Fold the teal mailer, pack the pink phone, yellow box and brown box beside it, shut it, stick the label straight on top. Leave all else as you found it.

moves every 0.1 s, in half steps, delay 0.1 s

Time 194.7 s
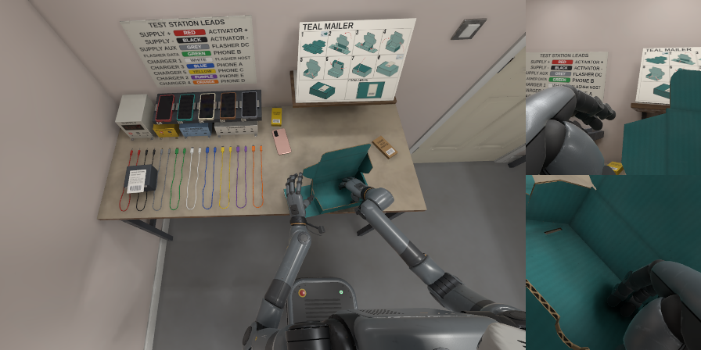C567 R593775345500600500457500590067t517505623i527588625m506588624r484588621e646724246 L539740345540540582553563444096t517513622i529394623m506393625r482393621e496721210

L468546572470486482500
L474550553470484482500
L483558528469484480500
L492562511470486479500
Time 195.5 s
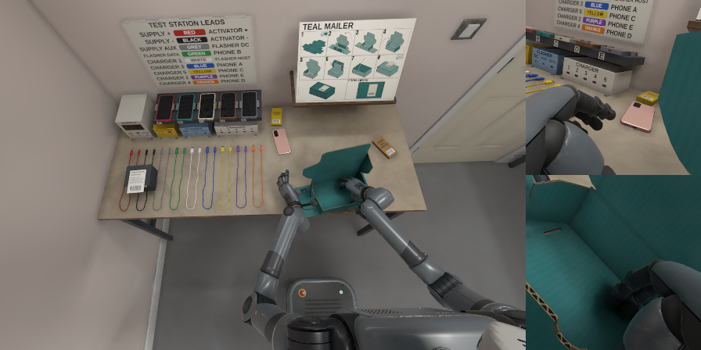C567 R593775345500600500457500590067t517505624i527588625m506588624r484588621e646724246 L534764358539559571577522440096t517513622i529394623m506393625r482393621e495721231

L556510491499500501500
L559504505
L557502519
L548502528
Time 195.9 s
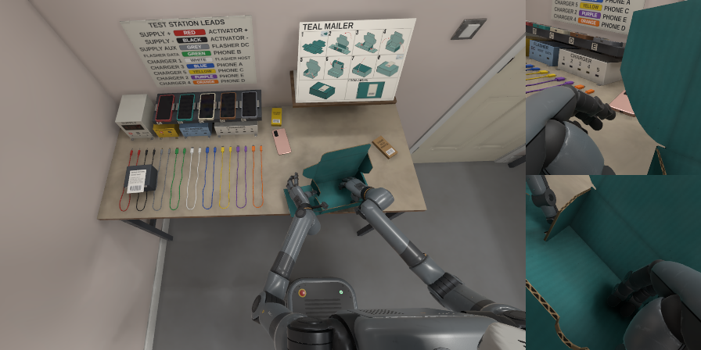C567 R593775345500600500457500590067t517505623i527588625m506588624r484588621e646724246 L545766357539560570577521440096t517513622i529394623m506393625r482393621e502723232

L526500517
L496500493
L462502473
L433500468
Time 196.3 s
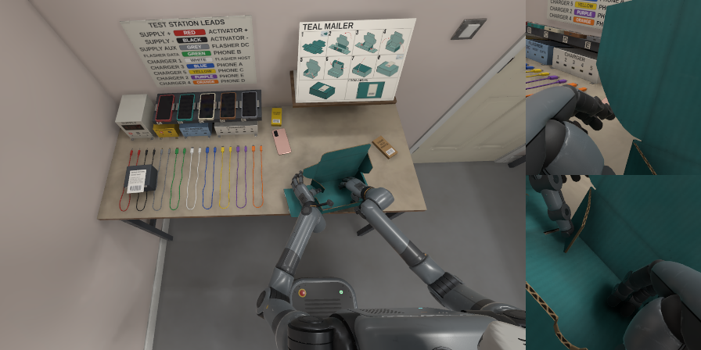C567 R593775345500600500457500590067t517505623i527588625m506588624r484588621e646724246 L548766358539560570577521440096t517513622i529394623m506393625r482393621e506724234

L421494481
Rt501502501 L424484495
L450478479509506506500
L478478451517510514500
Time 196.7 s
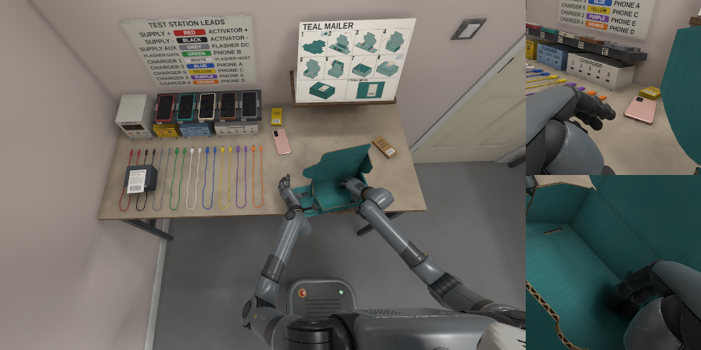C567 R593775345500600500457500590067t516505624i527588625m506588624r484588621e646724246 L533763353539560570576522439096t517513622i529394623m506393625r482393621e495721228

Rt502503501 L499476429524512518500
L508476421528514520500
Rt502503500 L509484422530516518500
L505490426530516518500e526496413
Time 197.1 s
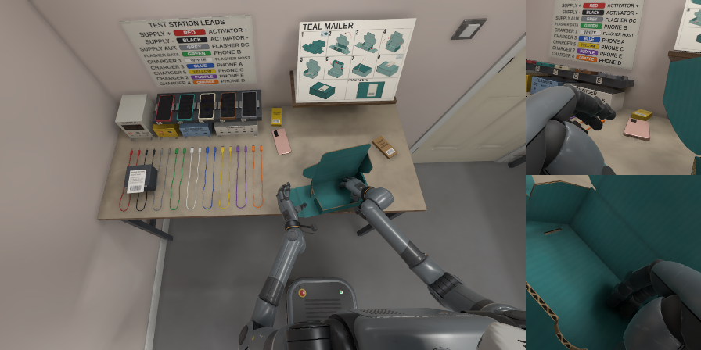C567 R593775345500600500457500590067t517505624i527588625m506588624r484588621e646724246 L532758338538552577566543438096t517513622i529394623m506393625r482393621e493720211

L502498429530516518500
L502504435531518517500
L494518449527514512500
L480532466521510510500
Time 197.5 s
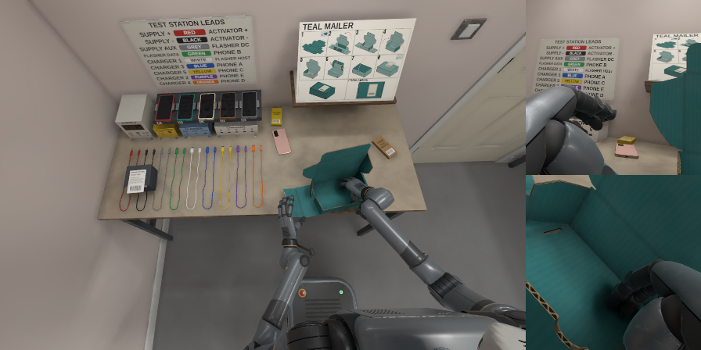C567 R593775345500600500457500590066t517506624i527588625m506588624r484588621e646724246 L532757323542540581551564442096t517513622i529394623m506393625r482393621e493717197

L476538488514506508500
L477538509
L481524543
L484512568
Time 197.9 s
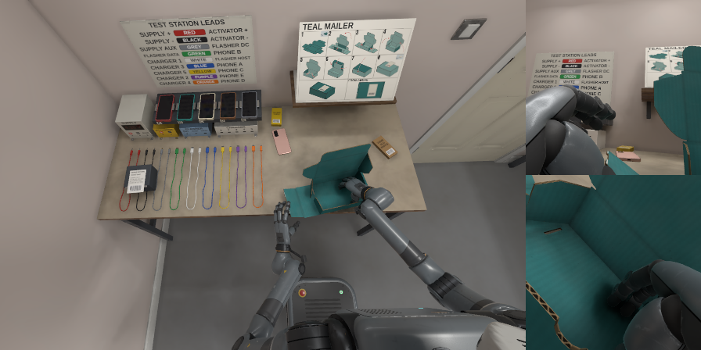C567 R593775345500600500457500590067t517505624i527588625m506588624r484588621e646724246 L527765322543535583546571446096t517513622i529394623m506393625r482393621e488716203

L489504554
L496502521
hold
hold
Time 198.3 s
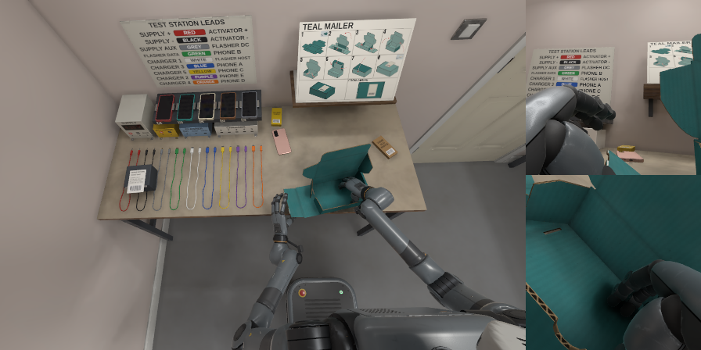C567 R593775345500600500457500590067t517505624i527588625m506588624r484588621e646724246 L525765330543535583546571446096t517513622i529394623m506393625r482393621e489718210

hold
hold
L507490504
L514478506
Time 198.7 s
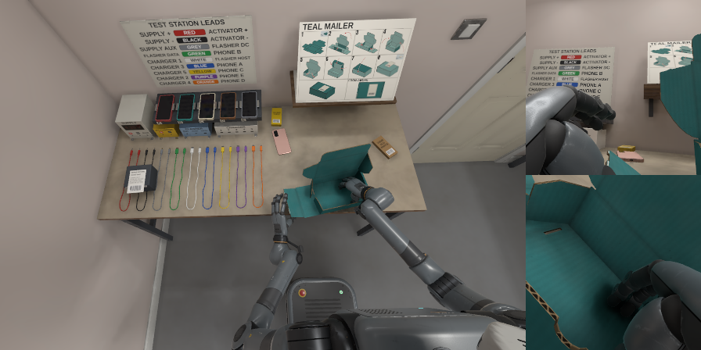C567 R593775345500600500457500590067t517505624i527588625m506588624r484588621e646724246 L526765330543535583546570446096t517513622i529394623m506393625r482393621e489718210

L526484508501500501500
L538498510
L540502511
L535496510
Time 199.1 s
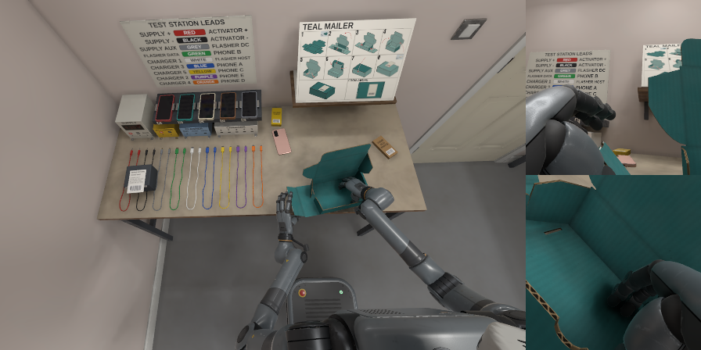C567 R593775345500600500457500590067t517505624i527588625m506588624r484588621e646724246 L532763331543535583546571447096t517513622i529394623m506393625r482393621e491719209

L528482508
L521472507
L514478506t504500500
hold
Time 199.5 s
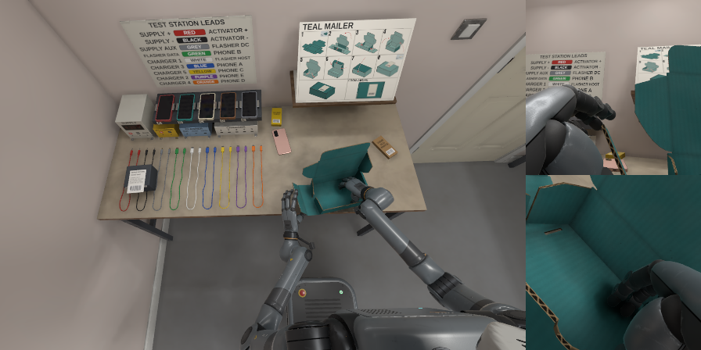C567 R593775345500600500457500590067t517505624i527588625m506588624r484588621e646724246 L536759333543535583545571447096t514513621i529394623m506393625r482393621e494721209

L503498503t505500500
hold
hold
Lt504499500
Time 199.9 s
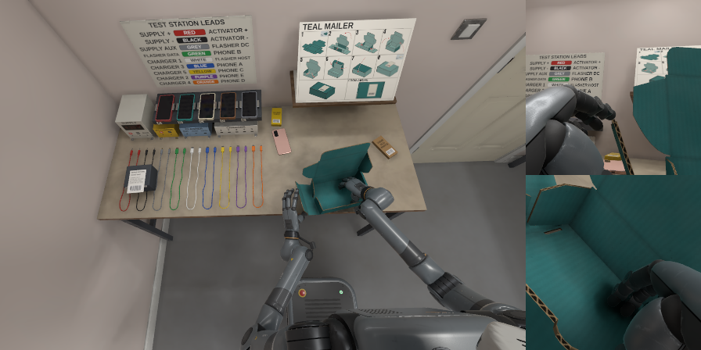C567 R593775345500600500457500590067t517505624i527588625m506588624r484588621e646724246 L537758333543535583545571447096t516513621i529394623m506393625r482393621e495721208

hold
Lt504499501
Lt503498501
L504498501t501499501i500503501m500504500r500504500
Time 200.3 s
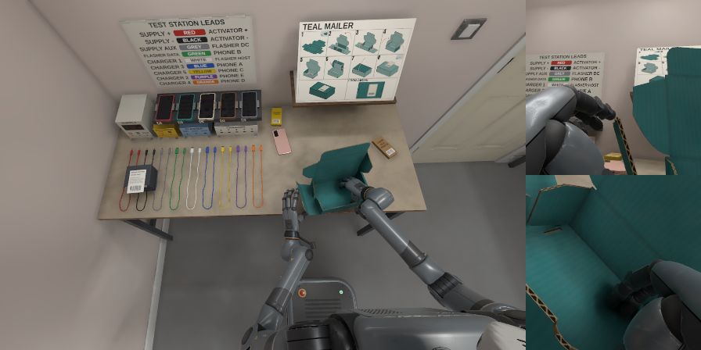C567 R593775345500600500457500590067t517505624i527588625m506588624r484588621e646724246 L537758333543535583546571447096t518513622i529394623m506393625r482393621e495721208

L513490504t499494502i499508501m500510500r501509500
L520484508t499490502i499510501m500512500r501511500
L521484510t500485501i499509500m500512500r501511500
L521484510t501485501i499511500m500512500r501511500
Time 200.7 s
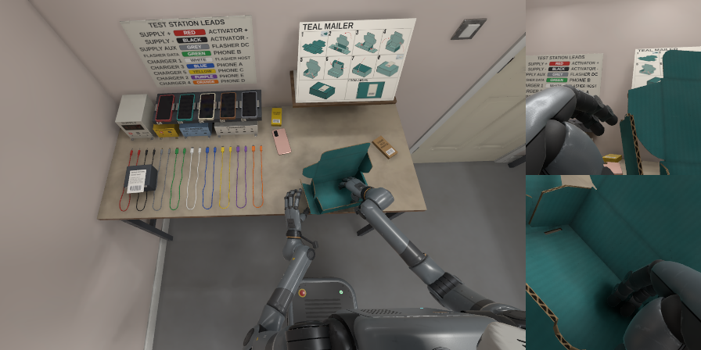C567 R593775345500600500457500590067t517505624i527588625m506588624r484588621e646724246 L540756333543535583545571447087t515507623i528403625m506404624r483403621e496721208

L521488513503506500500t502488500i499513500m500512500r501511500
L521492513507514501500t502487500i499513500m500512500r501511500
L523496514511520503500t502492500i500503500m500502500r501506500
L521496515516524504500t502477498i499510499m500505499r501506500
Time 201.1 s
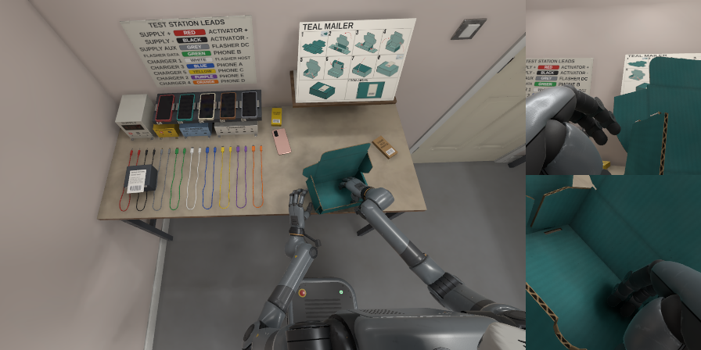C567 R593775345500600500457500590067t517505624i527588625m506588624r484588621e646724246 L544753335548532581541574446057t516492623i527418625m506418625r484417621e496721210

L519496515518528504500t504463492i499519497m500510498
L517498514518532507500t505457487i498524495m500514497
L516500513517532508500t500514502i500495501m500499501
L511500511516530510500t498533507m500494502
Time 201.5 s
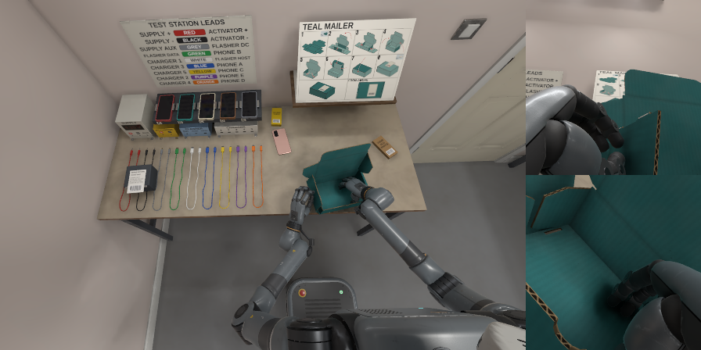C567 R593775345500600500457500590067t517505624i527588625m506588624r484588621e646724246 L549752337563525573526582449003t519453615i525438621m506429622r485421621e488718223

L507500510514528511500t498533507i501484503
L503502508513528515500t499520501i500495500
L503504508511530517500t499513500i500499500
L501508507513532518500t498513500
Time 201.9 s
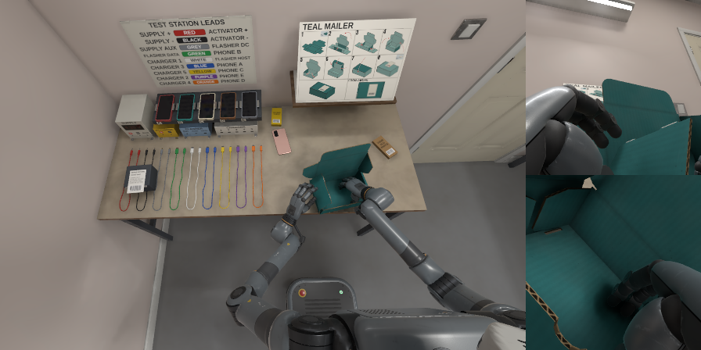C567 R593775345500600500457500590067t517505624i527588625m506588624r484588621e646724246 L551751338576524561508589455044t518482623i526421624m506421625r485421621e484713236

L499510507513530518500t498513500
L497512509512530520500t497514500
Rt502501500 L497514511510530521500t496515500
L496514513512528520500t496514500
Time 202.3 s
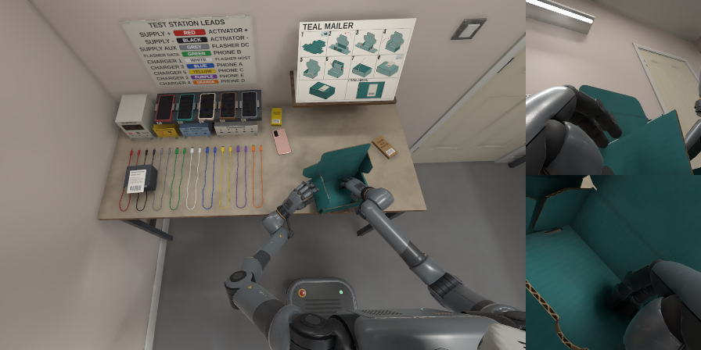C567 R593775345500600500457500590066t517506624i527588625m506588624r484588621e646724246 L550752339584530545486593465047t519485623i526421625m506421625r485421621e482707247

L496514513512528523500t495511501
Rt502501501 L496514513512528523500
L493514516510526524500t492513500
L495514517510524524500
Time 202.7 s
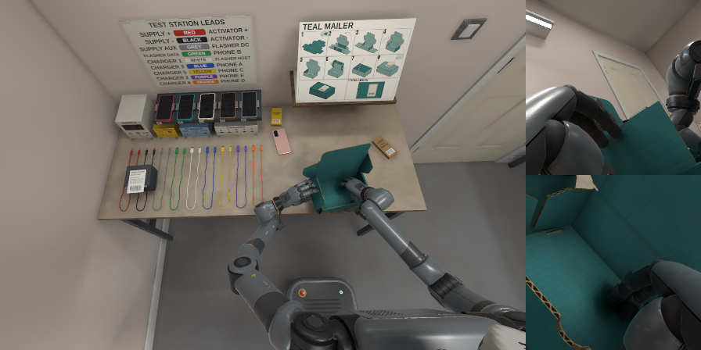C567 R593775345500600500457500590066t516506624i527588625m506588624r484588621e646724246 L549753339587540529466591478045t520483624i526421625m506421625r485421621e484703257

Rt503500500 L497512514507520524500t492514499
L500508511504516521500t496506500
L506502508502510518500t502493500i500501500
L517502508499504518500t504490500
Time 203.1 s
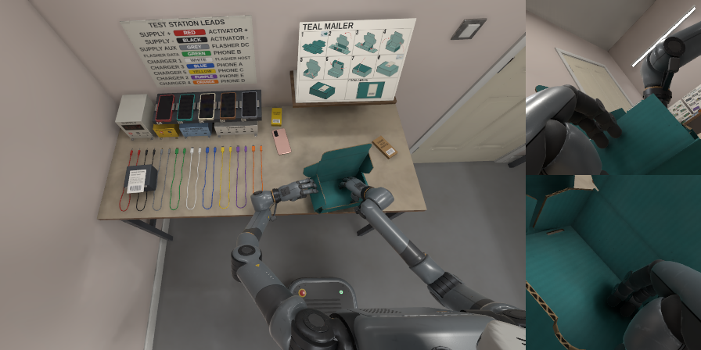C567 R593775345500600500457500590068t517504623i527588625m506588624r484588621e646724246 L548755341583553519448585487057t513495623i526421625m506421625r485421621e486699265

L538504510496500518500
L551510514496500521500
Rt502501501 L547518512495500528500e497474520
L533522510492500534500e492466520
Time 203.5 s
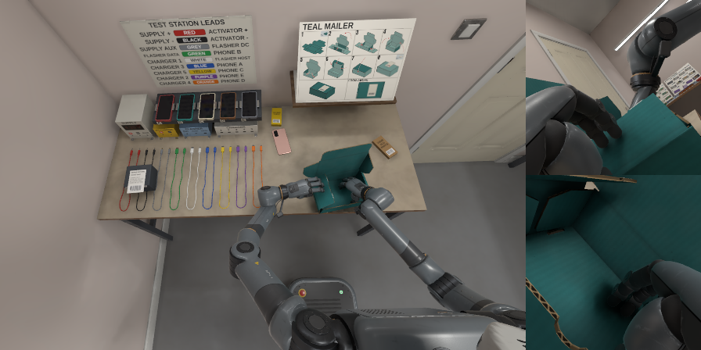C567 R593775345500600500457500590067t517505623i527588625m506588624r484588621e646724246 L556757343574566516436575486048t516486623i526422625m506421625r485421621e485695267

L517522505492500537500
L510518504492500537500m500502500
L507514504492500537500m500503500
L506510503493500533500
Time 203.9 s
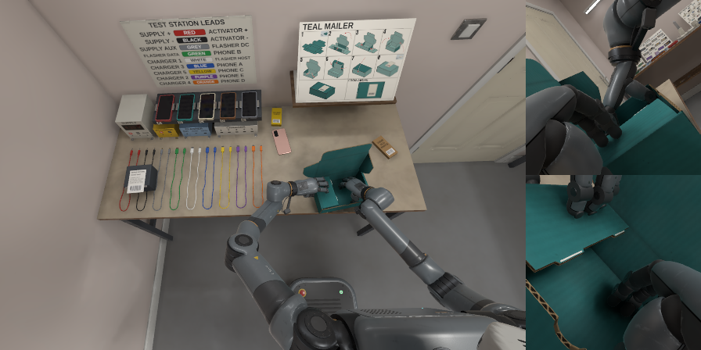C567 R593775345500600500457500590067t517505624i527588625m506588624r484588621e646724246 L559762344553584512418555482048t516485623i526422625m506420625r485421621e483688271

L503506503496500518500
L500504503m500502499
Rt501501500
hold
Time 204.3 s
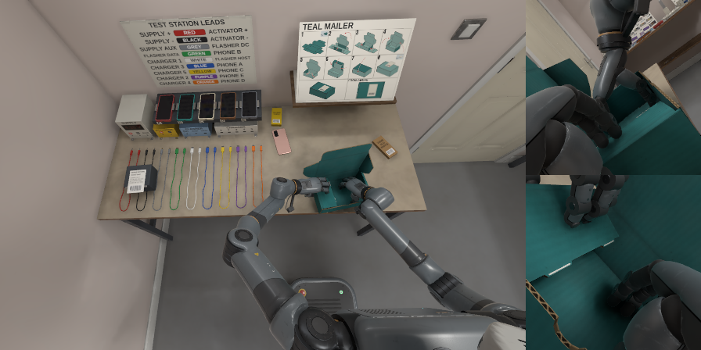C567 R593775345500600500457500590067t517505624i527588625m506588624r484588621e646724246 L559763344543590510413544481047t516485623i526422625m506421624r485421621e483683274

Lm500502500
hold
Rt502501500 L501504504499500504500t501497500i500503500m500500501r500504500
L504506507496502516500t501495500i500505500m500499500r500505500
L504510510496504527500m500499500r500505500
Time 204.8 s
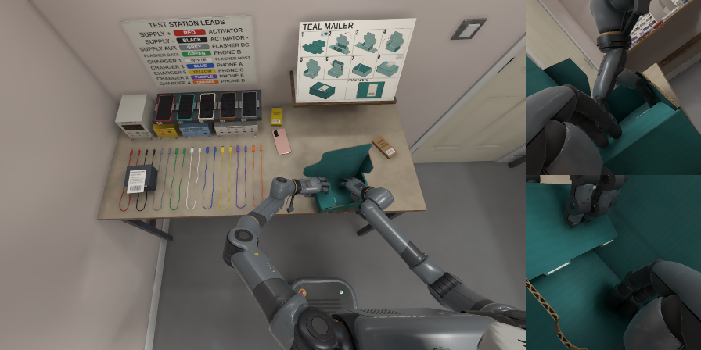C567 R593775345500600500457500590067t517505624i527588625m506588624r484588621e646724246 L559763344543590509412544481046t516485623i526422625m506422624r485422621e483682274

L504514507497502528500t500496500i500499500r501506500
L500520503502498527500t500496500r500506500
L499522499504498524500r500501500
L497522497504498521500t500497500
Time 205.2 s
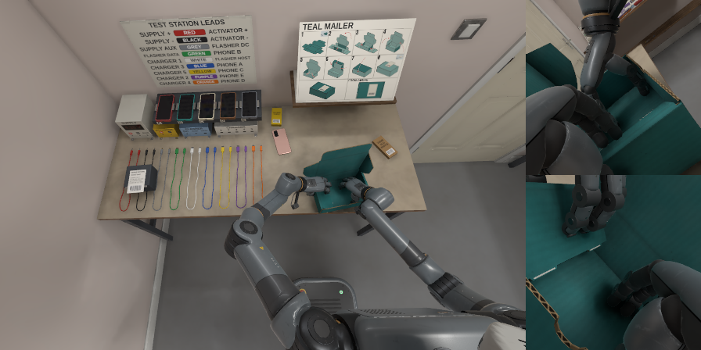C567 R593775345500600500457500590067t517505623i527588625m506588624r484588621e646724246 L559765345525596508405526481041t517479623i526423625m506421624r485429621e485676279

L497520497500498520500t500497500
L499518499496498518500t500497500
L499516501495500517500t500497500
L496512501497500514500t500497500
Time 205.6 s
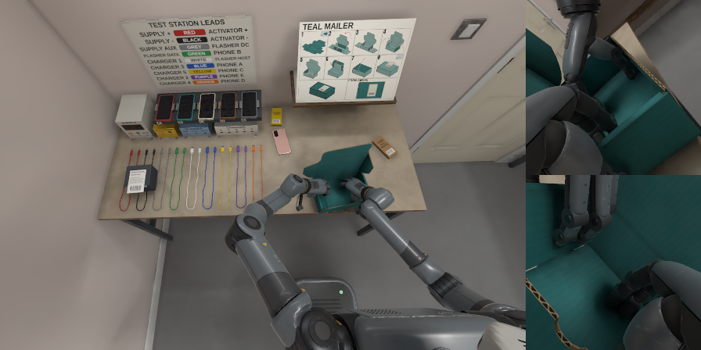C567 R593775345500600500457500590067t517505623i527588625m506588624r484588621e646724246 L558769344511599510403512480038t517476623i526422625m506421624r485427621e487672282

L494508500t500497500
L494506500499500499500
Rt501501500 L493504499501500484500t500498500
L493502499505500472500t499498500
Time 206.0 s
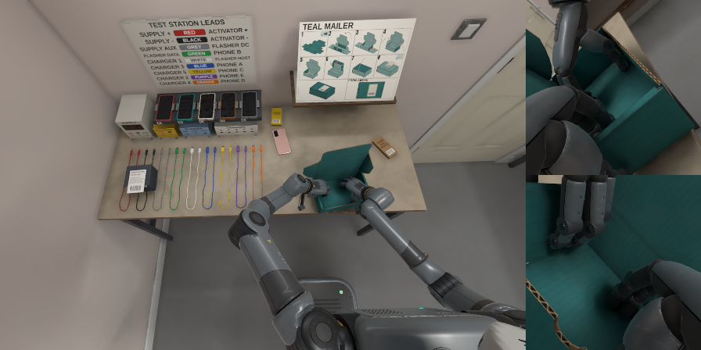C567 R593775345500600500457500590067t517505623i527588625m506588624r484588621e646724246 L558771344505600508402507480034t517472623i526422625m506421624r485427621e489670284

L490500499507500465500
L492498500505500466500t500498500r500502499
L493498501504500476500
L496500504503498489500t500498500r500502499
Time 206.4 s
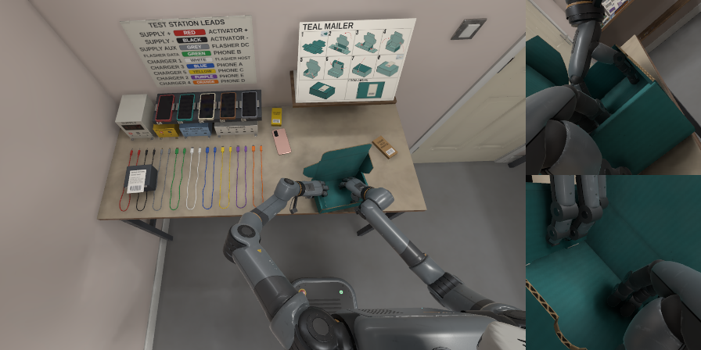C567 R593775345500600500457500590067t517505623i527588625m506588624r484588621e646724246 L557770343527595512406529481032t517470623i526422625m506421624r485425622e484681276

Rt501502501 L497500503501498496500t500498500r500501500
L497500503
Lt500498500
Lt500498500
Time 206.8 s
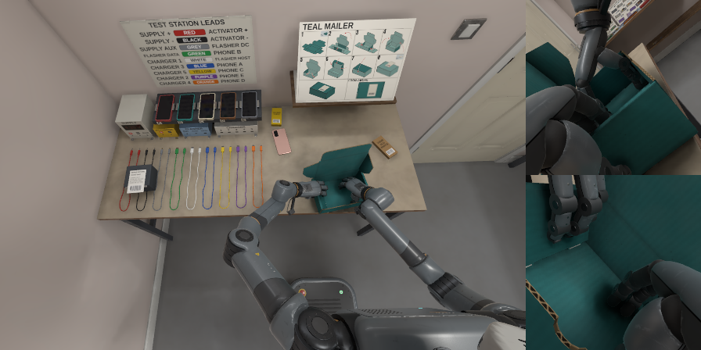C567 R593775345500600500457500590067t517505624i527588625m506588624r484588621e646724246 L557770343532594514408534482031t517469623i526422625m506421624r485424622e483683274

L500502503500500497500t500498500
L499502501501500493500t501494498i500505500m500502500r500503499
L499500501503500489500t502478492i499514498m500507499r500505499
L497500503503500486500t505465482i498523494m500512497r501507498
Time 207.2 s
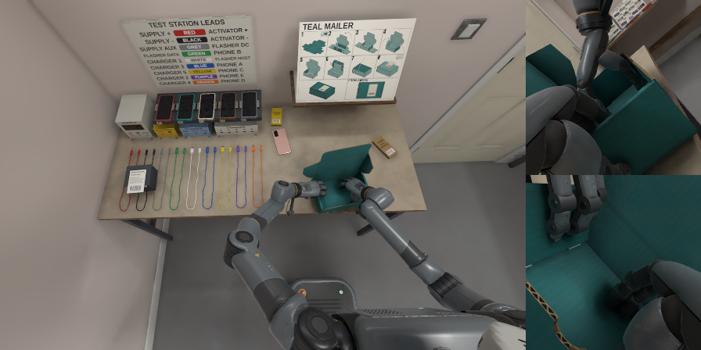C567 R593775345500600500457500590067t517505624i527588625m506588624r484588621e646724246 L557770343535593514409537482027t517466623i526423625m506422624r485424621e483684273

Rt501502500 L499500501501500487500t505464481i498522494m500511497r501507498
L504496501t506466482i498521494m500510498r501507498
L506494503501500496500t506467482
Rt501503500
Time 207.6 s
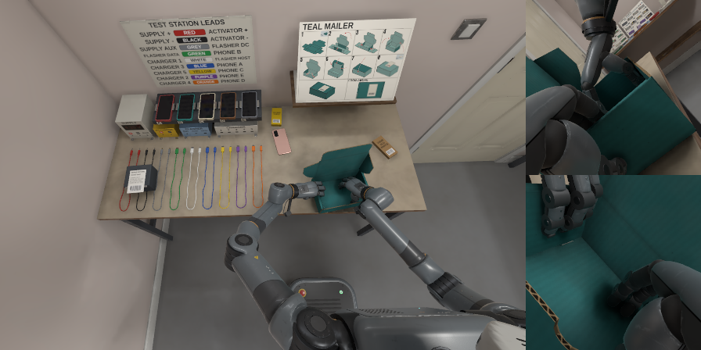C567 R593775345500600500457500590068t516504624i527588625m506588624r484588621e646724246 L556770343541590515411543482017t516461622i526428624m506427624r485427621e483688271

L504496501m500509497
R503514497 L504496501500500497500
Rm500501501 L501496501500500492500
L500496500503500486500
L500496500504500482500
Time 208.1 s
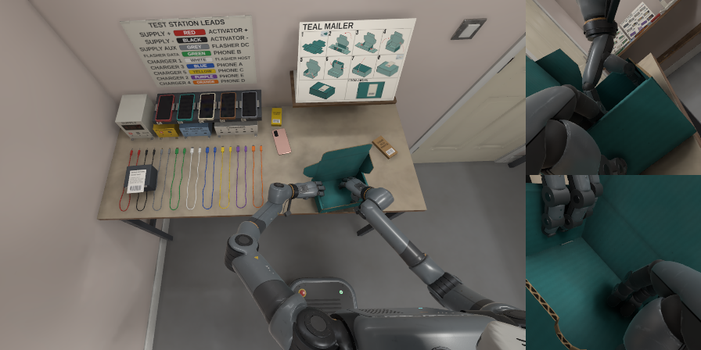C567 R593775345500600500457500590068t517504623i527588625m506588624r484588621e646724246 L556770343543589515413545483016t516461622i526429624m506428624r485427621e483688271

Rt501504501 L497496500504500482500
hold
hold
hold
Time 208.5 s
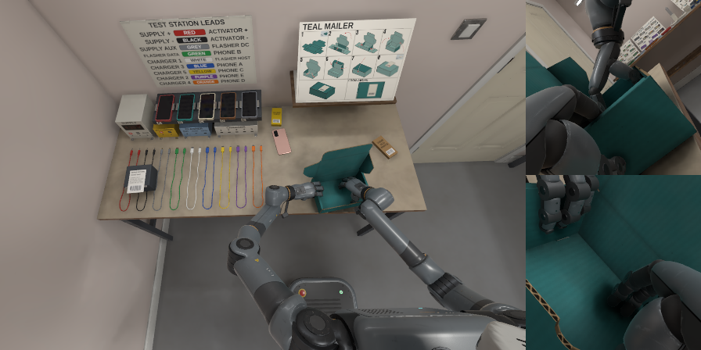C567 R593775345500600500457500590067t516504624i527588625m506588625r484588621e646724245 L555770343551584517417553483013t516459621i526431624m506429624r485428621e484692269

Rt502504500
hold
L503496500500500500500
L506496503497500514500
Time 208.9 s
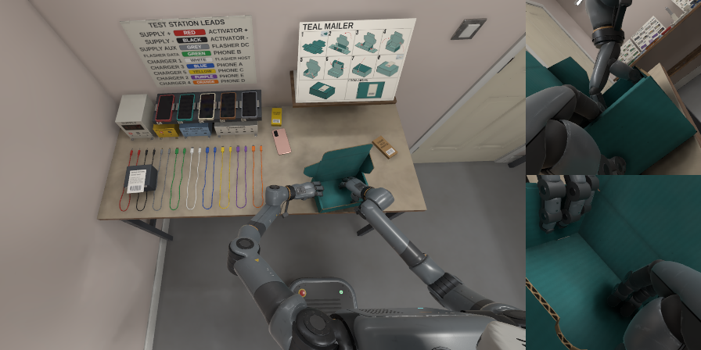C567 R593775345500600500457499590067t517505624i527588625m506588625r484588621e646724245 L556770343551584517417553483013t516460621i526431624m506429623r485428621e484692269

L509498503495500528500t507469482r500507499
L511500503492500534500
Rm500501500 L513502501492500537500t508466481i499519493m500509497
L513504501493500535500i499518494m500508498r500505499
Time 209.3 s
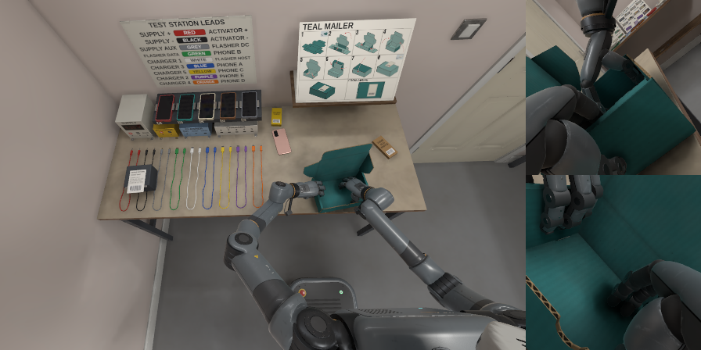C567 R593775345500600500457500590067t517505623i527588625m506589625r484588621e647724245 L556770344535593514409537482012t516460621i525433624m506431623r485430620e483685273

Rt502504501 L513506501493500535500
L513510501492500537500t508464480m500506499r500504500
L510512501492500537500t508463479i499515495r500503500
Rm500499499 L510514501493502535500i499515496r500503500
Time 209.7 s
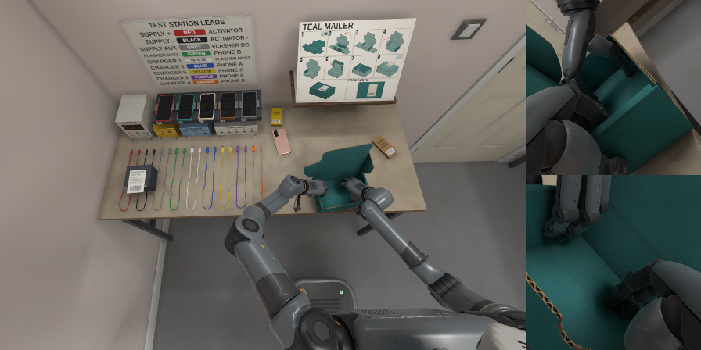C567 R593775345500600500457500590067t516505624i527588625m506589625r484588621e646724246 L557770344510599509403512480011t516461622i525435623m506434622r486433620e487673282

Rm500499500 L510516501492502534500
Rt504503500 L509518503492500534500
L509520503493500530500
L504520501496500518500t506462478i499516495m500505499r500504499
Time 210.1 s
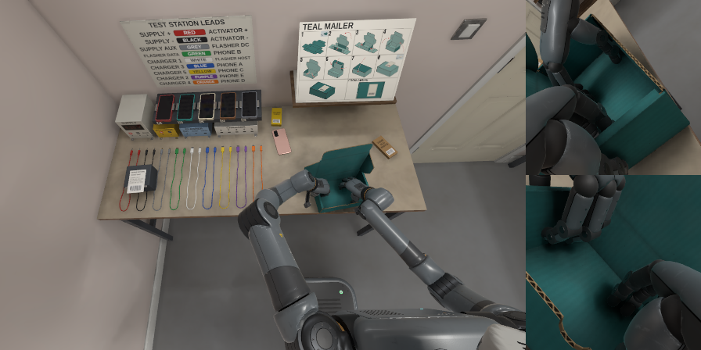C567 R593775345500600500456500590066t516506624i527588625m506589625r484588621e646724246 L557770344487599505403488480011t517462623i525435623m506434622r486434620e499661291

Rt504502500
R500514500 L501516501499500504500t507462479i499515495m500505499r500503499
R499514499 Lt507466480i499517494m500506498r500504499
Rt504503501
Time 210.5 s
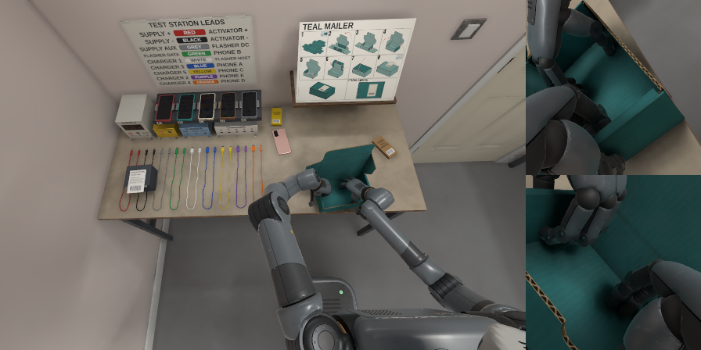C567 R593775345500600500456500590067t516505623i527588625m506588625r484588621e647724246 L558771344480598503404481480004t516457621i525437622m506436622r486436620e504658293

R500514500t505503501 L501514501500502500500t504475488i499512496m500504499r500503500
L503512503500504492500t501492497i500503499m500501500r500501500
L504508504501504482500t500500499i500499500m500499500r500499500
L507506504504504479500t500500499i500498500m500498500r500497500
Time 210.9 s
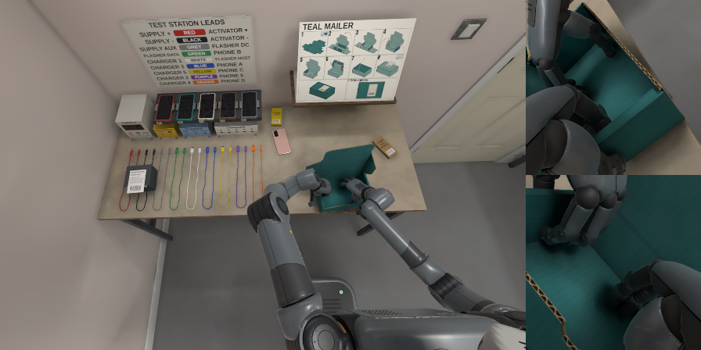C567 R593775345500600500456500590067t516505624i527588625m506588625r484588621e647724246 L558771344482598504403483482005t516459622i525438622m506437622r486437620e502659292

L504502504504504479500t500499499i500497500m500497500r500496500
Rm500501500 L497498503503502480500t500498499i500496500m500496500r500496500
L490490502504500479500t501504499i501492501m500492501r499493500
Rt505504500 L489462500507500482500t501515500i501488502m500489502r499491501
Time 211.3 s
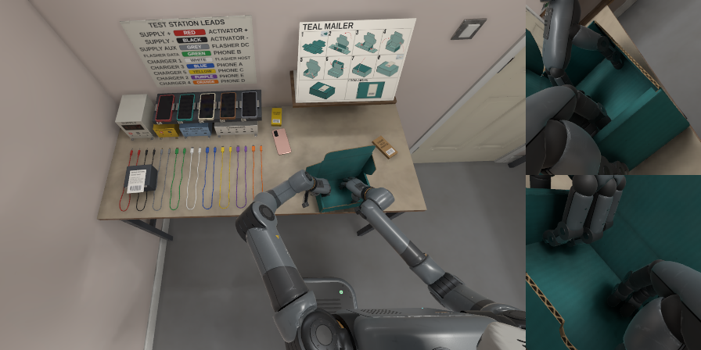C567 R593775345500600500456500590067t517504624i527588625m506588625r484588621e647724246 L559771344498600507401499484014t515465623i525435622m506434622r486433620e494667288

Rm500501500 L489434500510498482500t502518500i501491502m500492502r499494501
Rt504505500 L489414500511498480500t501512501r500498501
L489416497511498480500t500504501i500500501m500501501
R497514497 L490446502508500486500i500502500m500502501
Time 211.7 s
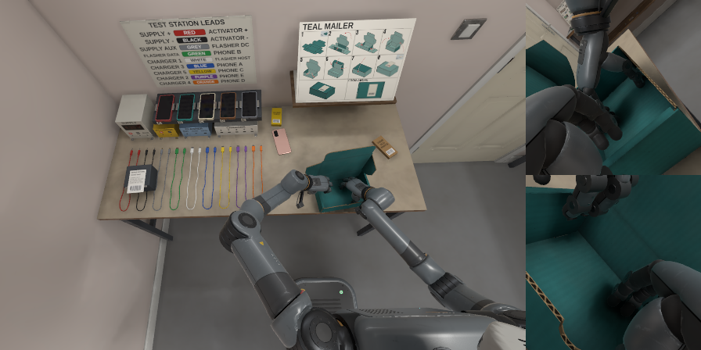C567 R593775345500600500456500590068t517504623i527588625m506589624r484588621e647724246 L558757344513598514402515484040t517481623i526424625m506424624r485425621e482665281

R499514499 L496484501
R499514499t504504501 Lm500501500
L500504503
Rt503505501
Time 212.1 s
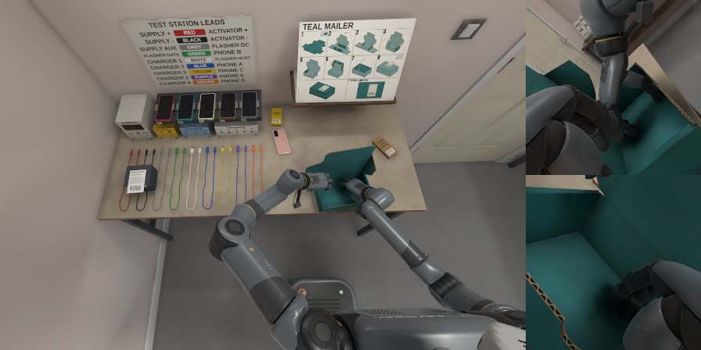C567 R593775345500600500456500590068t518505623i527588625m506589624r484588621e647724246 L557750344519597518404521484039t517481624i526426625m506426625r485426621e478663277

hold
L499504501
Rt502505501 L497504500
hold
hold
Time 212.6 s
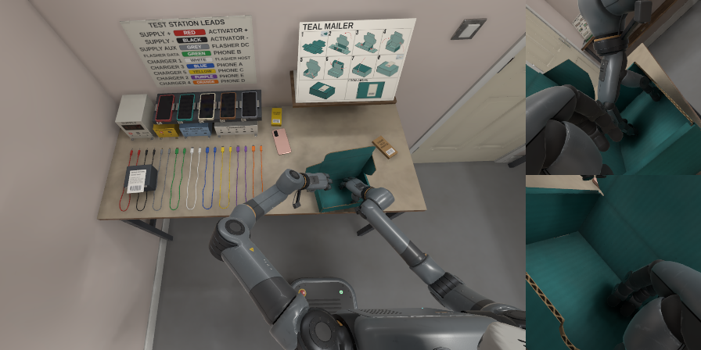C567 R593775345500600500456500590068t518505624i527588625m506589625r484588621e647724246 L557750344519597517404521484039t517481624i526426625m506426625r485426621e478663277

hold
L463494498494494486500t500496500i500503500m500503500r500504500
L426486492488490472500t500495500i500504500m500505500r500505500
Rt502505500 L415488489491488466500t500495500i500504500m500505500r500506500
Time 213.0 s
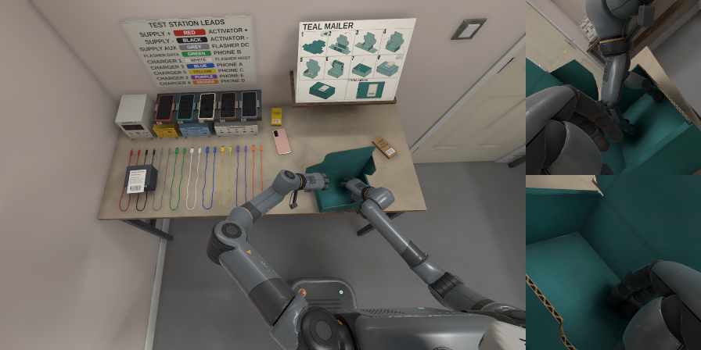C567 R593775345500600499457500590067t518505624i527588625m506589625r484588621e646724246 L552749343524596515406527481035t517479624i526427625m506427625r485428621e475664275

L425492491494486466500t500495500i500504500m500505500r500506500
Rt501504500i500497500m500498500 L445500502498484467500t500495500i500504500m500505500r500506500e477532458
Rt501509500i500494500m500497500 L459506519504480470500t500495500i500504500m500505500r501506500e488538466
Rt501511500i500494500m500496500 L468510547508476472500t500496500i500504500m500505500r501506500e505550483
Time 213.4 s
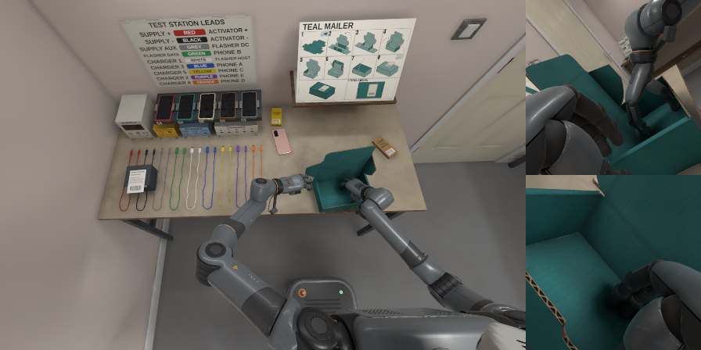C567 R593775345500600500456500590066t516505624i527587625m506588625r484588621e647724246 L539747342545588517418548471023t517473624i525432625m506434625r486435621e467670263

Rt501509500i500498500m500498500 L471512572511476474500t500495500i500504500m500505500r501506500
Rt501506500i500501500 L485514584511482480500t500495500i500505500m500505500r501506500
Rt501504500i500503500m500501500 L506514585508488486500t500495500i500505500m500505500r501506500
Rt501503500 L542510580506494491500t500495500i500505500m500505500r501506500
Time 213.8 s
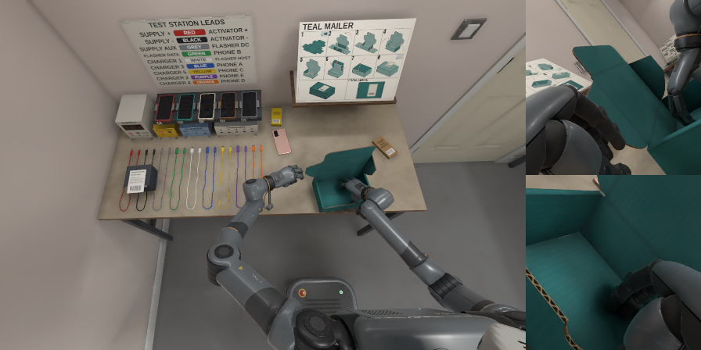C567 R593775345500600500457500590063t516506623i527584625m506586624r484588621e646724246 L534748357556577530432564464012t517467624i525438625m506440625r487443621e472681263

Rt501503500i500502500m500502500 L564508569503498494500t500495500i500505500m500505500
Rt501503500i500502500 L550506526t500495500i500505500m500505500r500503499
Rm500502500 L522504480501498499500t500494500i500505500m500505500
Rt500503500 L508504446501492501500i499505500
